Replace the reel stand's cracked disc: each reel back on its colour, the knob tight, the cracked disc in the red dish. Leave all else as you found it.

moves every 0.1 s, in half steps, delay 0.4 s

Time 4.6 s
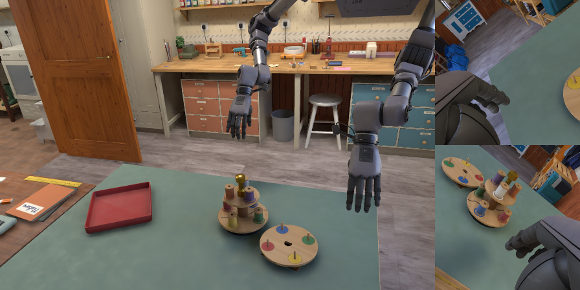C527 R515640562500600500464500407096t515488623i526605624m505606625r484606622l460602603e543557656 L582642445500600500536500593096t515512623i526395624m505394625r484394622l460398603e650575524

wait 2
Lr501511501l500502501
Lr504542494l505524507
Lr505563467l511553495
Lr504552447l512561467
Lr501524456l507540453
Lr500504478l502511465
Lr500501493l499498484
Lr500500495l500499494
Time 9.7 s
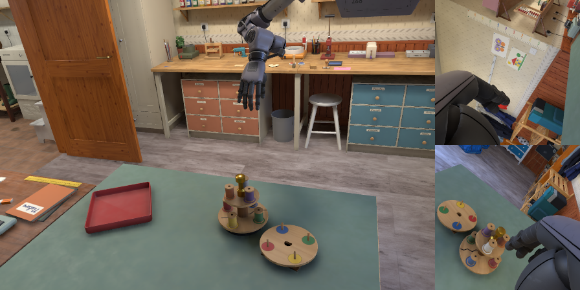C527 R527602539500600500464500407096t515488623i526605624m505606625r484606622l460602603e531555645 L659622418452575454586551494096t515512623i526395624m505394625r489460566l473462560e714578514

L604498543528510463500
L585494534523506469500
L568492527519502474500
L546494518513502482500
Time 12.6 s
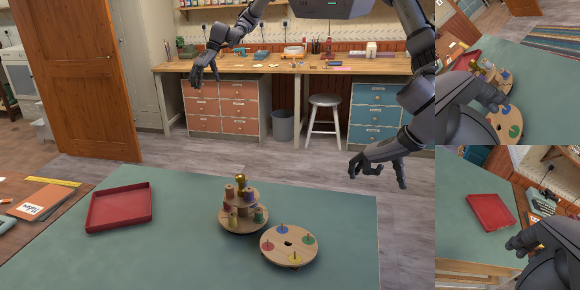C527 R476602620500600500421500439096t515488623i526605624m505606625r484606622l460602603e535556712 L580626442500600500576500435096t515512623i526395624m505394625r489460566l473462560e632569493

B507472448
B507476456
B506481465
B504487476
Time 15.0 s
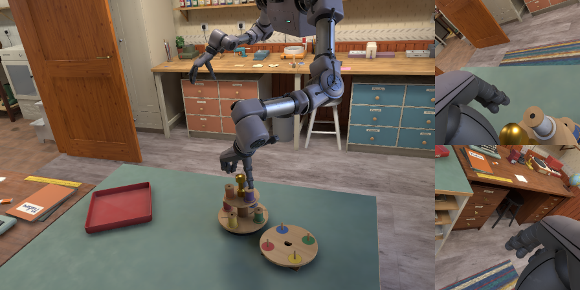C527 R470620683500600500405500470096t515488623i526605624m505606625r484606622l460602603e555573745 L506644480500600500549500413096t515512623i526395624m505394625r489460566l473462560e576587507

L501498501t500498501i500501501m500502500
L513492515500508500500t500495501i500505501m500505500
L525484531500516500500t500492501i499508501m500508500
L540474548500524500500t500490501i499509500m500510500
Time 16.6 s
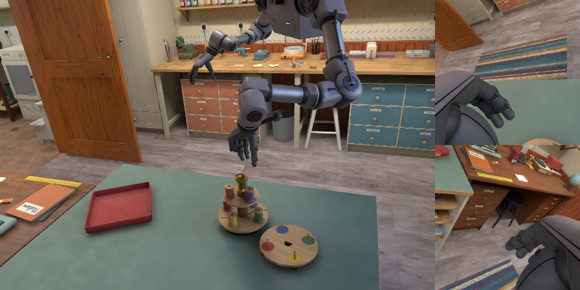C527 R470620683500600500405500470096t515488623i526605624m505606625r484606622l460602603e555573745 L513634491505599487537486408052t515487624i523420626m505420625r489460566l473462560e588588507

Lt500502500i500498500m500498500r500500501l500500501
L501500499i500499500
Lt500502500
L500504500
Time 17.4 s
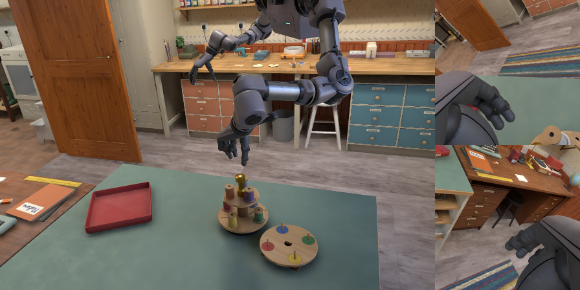C527 R470620683500600500405500470096t515488623i526605624m505606625r484606622l460602603e555573745 L505626480500600500548500412046t515484624i523422625m505422625r489460567l473462560e581582501

L501546501
L500548500
L500542500
L500530500
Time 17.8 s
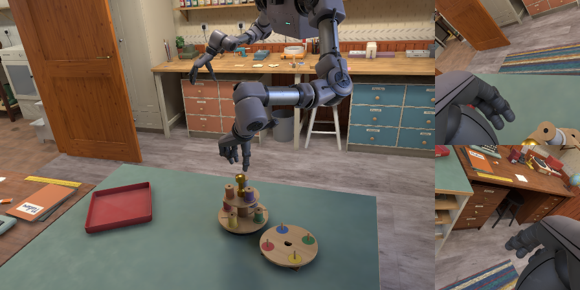C527 R470620683500600500405500470096t515488623i526605624m505606625r484606622l460602603e555573745 L505632481500600500548500412047t515484624i523422625m505422625r489460567l473462559e580584503

L500516500
hold
hold
hold
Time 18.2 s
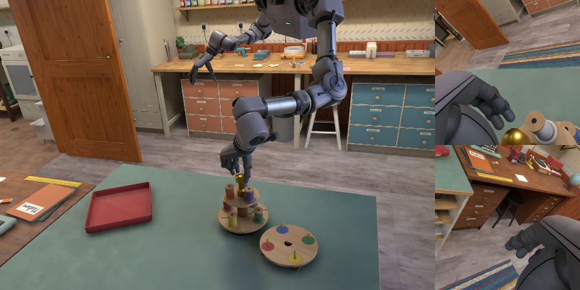C527 R470620683500600500405500470096t515488623i526605624m505606625r484606622l460602603e555573745 L506642481500600500548500412047t515484624i523422625m505422625r489460567l473462559e578587507

hold
L501500499
hold
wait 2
L500500500500498500500t500496500i500503500m500503500
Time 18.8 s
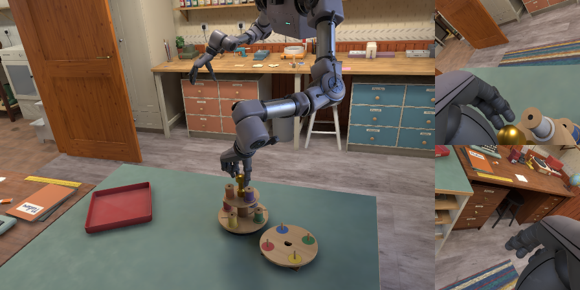C527 R470620683500600500405500470096t515488623i526605624m505606625r484606622l460602603e555573745 L506644481500600500548500412047t515484624i523422625m505422625r489460567l473462559e577587507

L500500500500496500500t500493500i499507500m500506500
Lt500490500i499510500m500509500
L500500500500498500500t500489500i499511500m500511500
L500500500500496500500i499507500
L501500499500496500500t501492498i500504499m500503499r500500498l500500499
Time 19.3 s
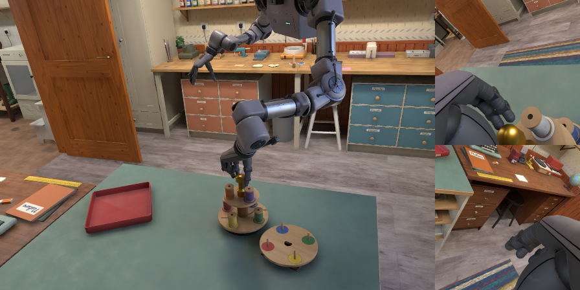C527 R470620683500600500405500470096t515488623i526605624m505606625r484606622l460602603e555573745 L506644481500600500550500413041t515481624i523425625m505425625r489460567l473462559e578587507

L501500499500496500500t503475491i499512496m500509495r500500497l500500498
L501500499500494500500t505461481i498520492m500518491l500500497
L500498500500482500500t505460480i498522492m500519491r500500497
L499498499500466500500t506459479i498525491m500523490r500500497l500500498
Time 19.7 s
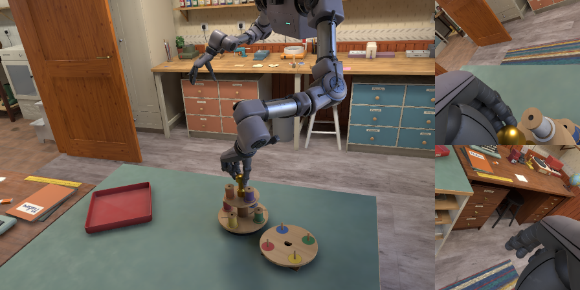C527 R470620683500600500405500470096t515488623i526605624m505606625r484606622l460602603e555573745 L506644481500600500552500414027t515474625i522432626m505432626r489460566l473462559e578587507

L499498499500456500500l500500498
L497498497500450500500t510459479r500500497l500500498
L496498496499448501500l500500498
L497498494499450501500t515460480i498521492m500523490r500499497l500499498
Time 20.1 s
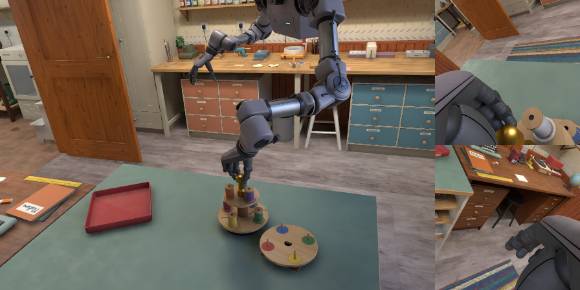C527 R470620683500600500405500470096t515488623i526605624m505606625r484606622l460602603e555573745 L506644481500600500563500423023t512471623i522433625m505432625r489460562l473462556e584587506

L498498496499468501500t513461481i498521492m500521491r500499497l500499498
L500498497499486501500t509463482i498521492m500519491l500499498
Lt506464483m500518492r500499498
Lt504465484l500499499
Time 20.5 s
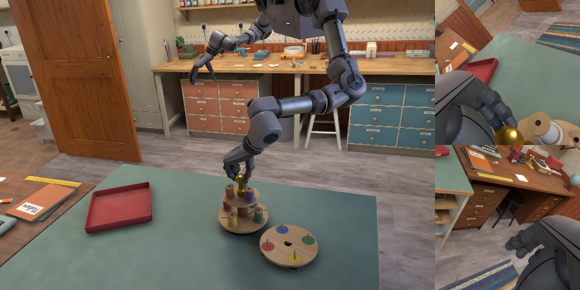C527 R470620683500600500405500470096t515488623i526605624m505606625r484606622l460602603e555573745 L506644481500600500584500446023t511471624i522434625m505433625r489460560l473462554e592587506

L500498500500498500500t504468486i498519493m500516493r500499499
L501500499500480500500t503475491i499515495m500512495r500499499l500499499
L500500497500454500500t502480493i499513496m500510496l500499499
L501500499500428500500t501484495i499511497m500509497
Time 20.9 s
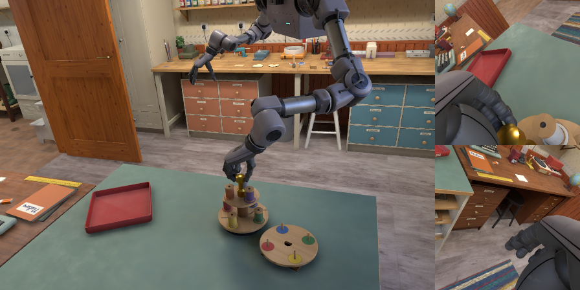C527 R470620683500600500405500470096t515488623i526605624m505606625r484606622l460602603e555573745 L506644481500600500590500456023t517471624i522433625m505433625r488458556l473461552e597587506

L501500499500408500500i499512497m500508497
L501500499500398500500i499513497m500509497
L501500499497396500500t500483495
L500500497497394500500
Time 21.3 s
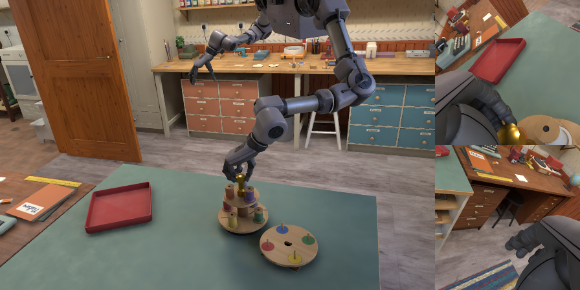C527 R470620683500600500405500470096t515488623i526605624m505606625r484606622l460602603e555573745 L506644481500600500598500478024t517471624i522432625m505433625r488457555l472460551e600587507

L500500497499396499500
L501500496499396499500
L503500497499398499500
L503500497499396499500
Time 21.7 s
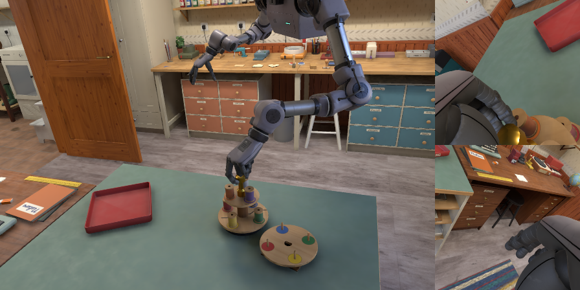C527 R470620683500600500405500470096t515488623i526605624m505606625r484606622l460602603e555573745 L506644481500600501580500560024t516473624i522433626m505434625r488457555l472460550e601600526

L503500497497398497500
L503500497498398496500t500480494i499510497m500507497
L503500497500396497500
L504500498499396499500
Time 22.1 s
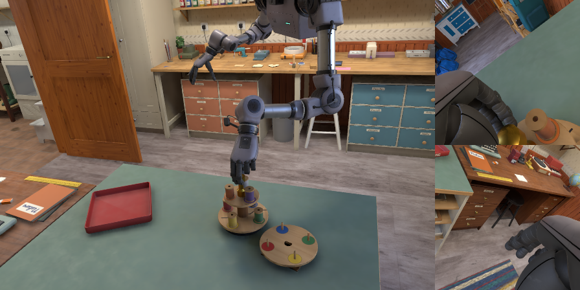C527 R470620683500600500405500470096t515488623i526605624m505606625r484606622l460602603e555573745 L505644481499600501513499599025t516473624i522433625m505434625r488457555l472460550e582608541

L504500498499404499500
L504500498499440499500
hold
L506500500501498499500
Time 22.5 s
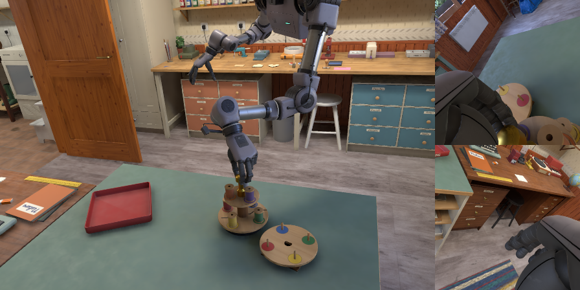C527 R470620683500600500405500470096t515488623i526605624m505606625r484606622l460602603e555573745 L505644481499600500440500580025t515474624i522434625m505434625r488457555l472460550e561604543

L504500498501500499500
hold
hold
L503500500500500500500
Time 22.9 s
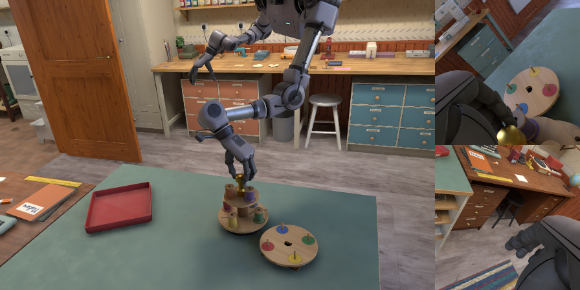C527 R470620683500600500405500470096t515488623i526605624m505606625r484606622l460602603e555573745 L505644481500600500421500561025t514474624i522434625m505434625r488457555l472460550e554601540

hold
hold
hold
L504500498500504500500t502483496i499508498m500506498
L506500500500506500500t501493498i500504499m500503499
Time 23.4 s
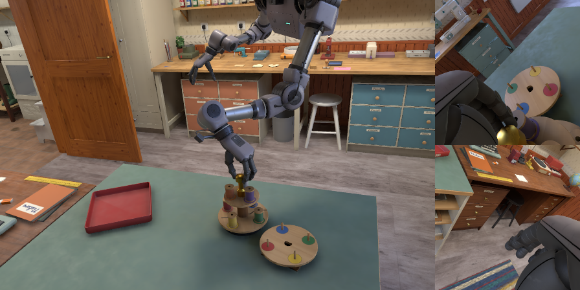C527 R470620683500600500405500470096t515488623i526605624m505606625r484606622l460602603e555573745 L505644481500600500420500560025t514473624i522434625m505434625r488457555l472460550e553600540

Lt500501500i500499500m500499500
L504500498500508500500
L504500498500526500500t499500500i500499500
L503502500501548501500i500499500m500498500
L503504500501574501500t499500499i500497500m500497500
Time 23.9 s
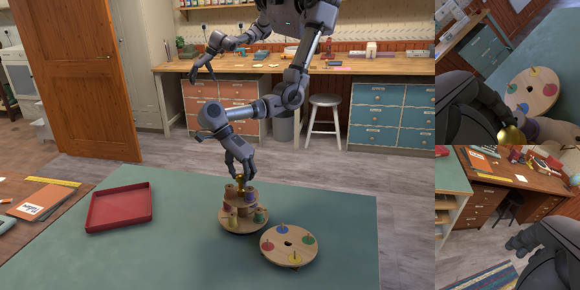C527 R470620683500600500405500470096t515488623i526605624m505606625r484606622l460602603e555573745 L505644481500600500421500561026t515475624i522434625m505434625r488457555l472460550e554601541

L501502499500594500500t500503499i501494500m500495500r500501502l500501502
L501500499500604500500t500504500r500501505l501502505
L501498499500606503500m500497500r500501505l501503506
L499498499500606503500t500501500i500499500r500501505l500502505
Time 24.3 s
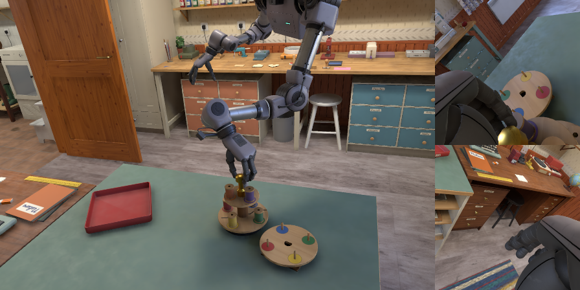C527 R470620683500600500405500470096t515488623i526605624m505606625r484606622l460602603e555573745 L506644481500600500439500579030t515477625i522432625m505432625r488457555l472460550e562605543

L500498500499604501500r500501505l500500504
L499498501500606503500r500501505
L499496501501606501500l500500502
L499496501501606501500
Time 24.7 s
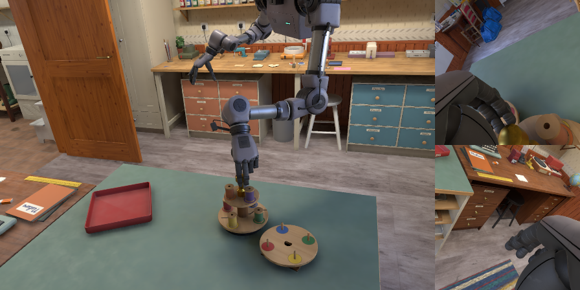C527 R470620683500600500405500470096t515488623i526605624m505606625r484606622l460602603e555573745 L506644480501600500500500600038t515480624i523427625m505428625r488458559l473462555e578608542

L499496501502606504500m500499501
L499496501502606504500
L499496501501606501500
L497496500501604501500
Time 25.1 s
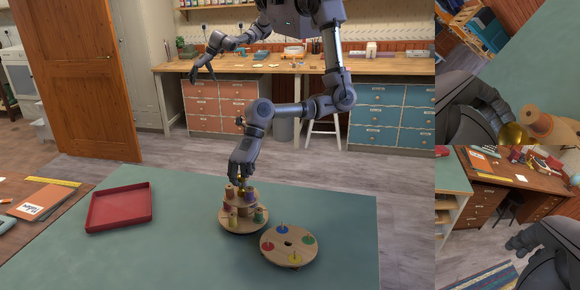C527 R470620683500600500405500470096t515488623i526605624m505606625r484606622l460602603e555573746 L506644480502600500570499571038t515480624i523426625m505427625r489460565l473462559e598603530

L497496503503606503500
L497496503503604503500
L497496503503606503500
L496496502501606501500
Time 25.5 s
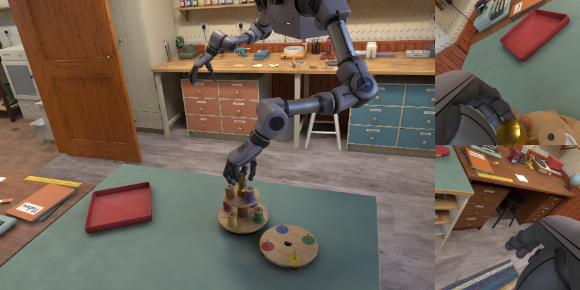C527 R470620683500600500405500470096t515488623i526605624m505606625r484606622l460602603e555573745 L506645480502600499600498491039t515480624i523426625m505426626r489460566l473463559e601588509

L496496502501600501500
L494494503501578501500
L496496502500550500500
L499498501500526500500
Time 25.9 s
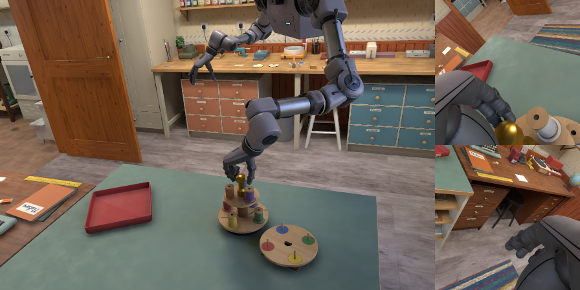C527 R470620683500600500405500470096t515488623i526605624m505606625r484606622l460602603e555573745 L506644480501600499565499424039t515480624i523426625m505426626r489460566l473463559e581587507

hold
hold
hold
hold
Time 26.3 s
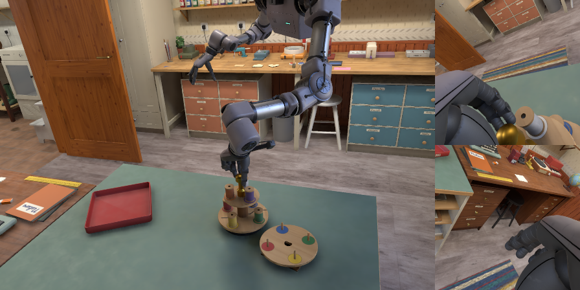C527 R470620683500600500405500470096t515488623i526605624m505606625r484606622l460602603e555573745 L506644480500600500520500402039t515480624i523426625m505426626r489460566l473463559e565586509

hold
L497500500
hold
hold
hold
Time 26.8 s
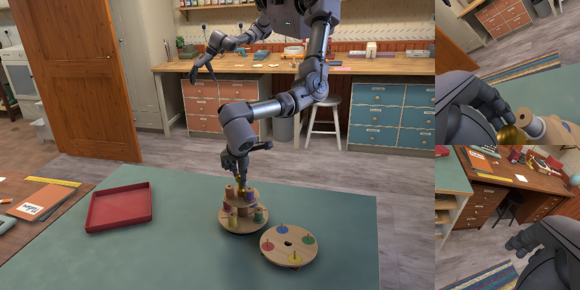C527 R470620683500600500405500470096t515488623i526605624m505606625r484606622l460602603e555573745 L506644480500600500518500402039t515480624i523426625m505426626r489460566l473463559e565586509

Lt500499501i500502500m500503500
L500500500500498500500t500495501i500505500m500506500
L500500500500496500500t500492500
L500500500500496500500t500494500i500505500m500506500
L500500500500496500500t500495500i500505500m500504500
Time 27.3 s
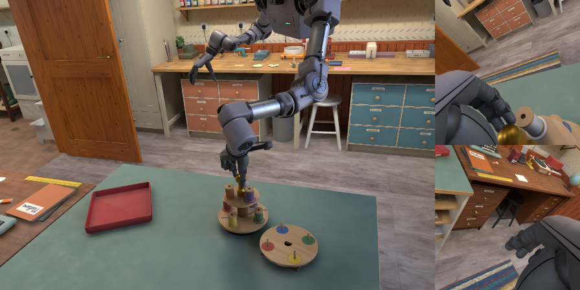C527 R470620683500600500405500470096t515488623i526605624m505606625r484606622l460602603e555573745 L505644480500600500518500402038t515480624i523427625m505427626r489460566l473463559e564586509

L500500500500494500500t501496499i500503500m500503499
L500500500500476500500t501488496i500506498m500506497r500500498l500499498
L501500499500454500500t502480494i499509497m500509496r500500497l500500497
L501500499500426500500t502480494
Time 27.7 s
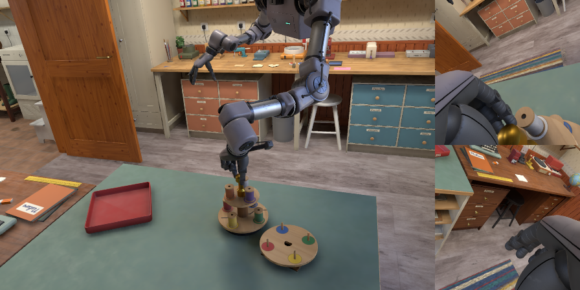C527 R470620683500600500405500470096t515488623i526605624m505606625r484606622l460602603e555573745 L505644481500600500521500402028t515475625i522431626m505433626r489460566l473463559e565586509

L501500499500402500500i499510497m500509496r500500497l500500498
L503500500500394500500m500509497r500500497l500500498
L500500500499394501500t503481495l500500498
L500500500499394501500r500500497l500500498
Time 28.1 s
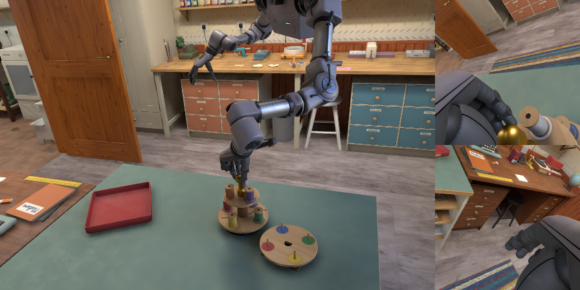C527 R470620683500600500405500470096t515488623i526605624m505606625r484606622l460602603e555573745 L505644480501600500552499415025t514473624i522432625m505434625r489460563l473462557e578587507

L500500500500394503500
L500500500500392503500r500499497l500499498
L499500501499394501500
L497500500497394500500
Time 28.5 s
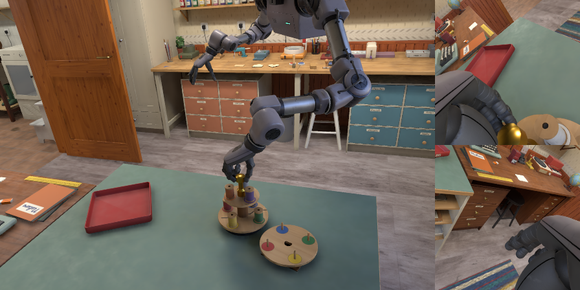C527 R470620683500600500405500470096t515488623i526605624m505606625r484606622l460602603e555573745 L506644480502600500598498478024t514472624i522432625m505434625r489460560l473462554e600588508

L499500499497392500500r500499499l500499498
L499500499497394500500
L499500499497390500500
L499500499497392497500
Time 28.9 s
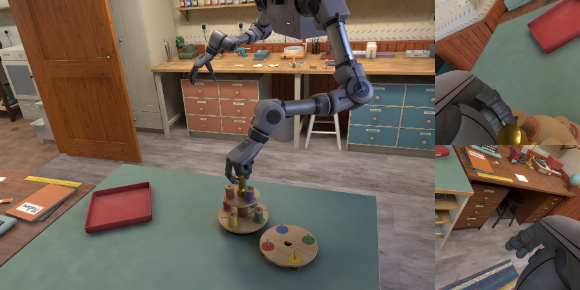C527 R470620683500600500405500470096t515488623i526605624m505606625r484606622l460602603e555573745 L506644481501600501588499547024t514473624i522432625m505434625r488459557l473462553e604596519

L499500499497392497500
L497500497499392499500
L499500499500394497500t505480494i499509498r500499499l500499500
L499500499500390497500
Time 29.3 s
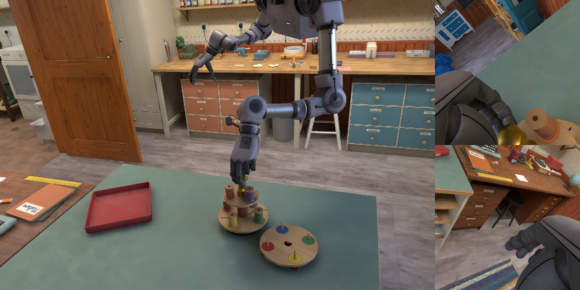C527 R470620683500600500405500470096t515488623i526605624m505606625r484606622l460602603e555573745 L506644481499600501517499598024t514473624i522433625m505435625r488458556l472461551e583608541

L500500497498400496500
L500500497498436496500
L500500497499478499500
hold
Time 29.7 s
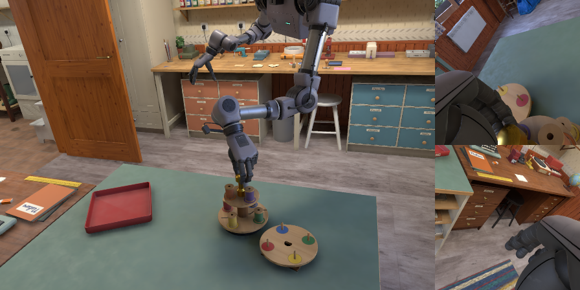C527 R470620683500600500405500470096t515488623i526605624m505606625r484606622l460602603e555573745 L505644481499600501449499586024t513473624i522433625m505435625r488457556l472460551e566606543

hold
L500500500500500500500
hold
L500500497
